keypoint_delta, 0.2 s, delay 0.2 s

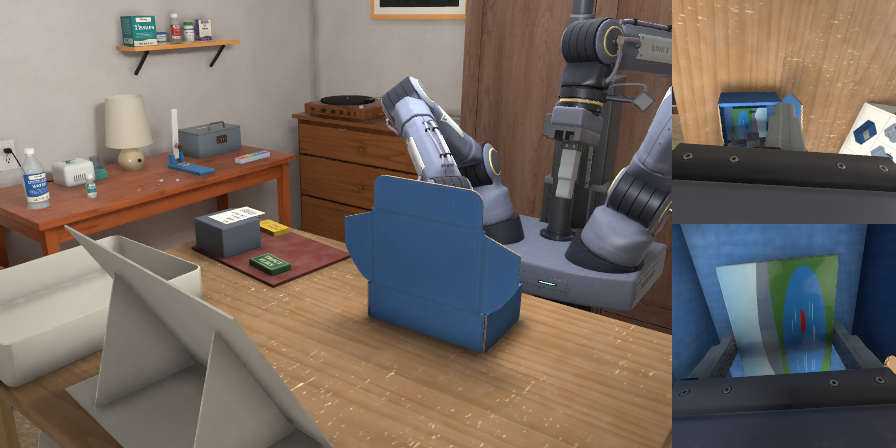R 195 551 1072, 0 100 0, 60 0 80, 99. L 349 279 935, -15 97 -21, -58 -26 -77, 0. Base. Camera 570, 0 33 94, 100 1 0

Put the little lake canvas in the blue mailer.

R500502500494499492506500508 L500500500498499496503501503 B500500500
